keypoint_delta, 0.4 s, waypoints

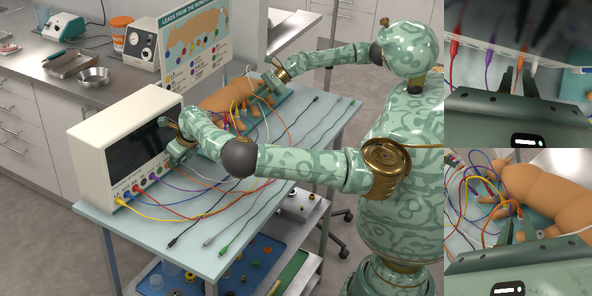R 96 915 1575, -78 58 -23, -29 -1 96, 21. L -162 929 1228, -36 89 28, 59 -1 81, 22. Base. Camera 1003, -1 58 81, 100 2 0

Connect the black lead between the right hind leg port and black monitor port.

R568427497574569527561560521 L534482445457498458491496444 B500500500
